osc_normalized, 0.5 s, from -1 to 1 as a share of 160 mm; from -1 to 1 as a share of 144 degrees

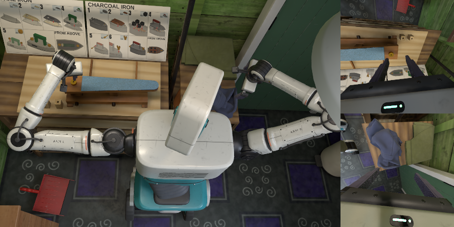R 387 -301 272, 34 -6 -94, 90 -29 34, 128. L 371 479 264, 28 20 -94, -23 96 14, 60. Base. Camera -300 158 1425, 41 -10 -91, -1 -99 11

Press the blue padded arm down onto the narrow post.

done
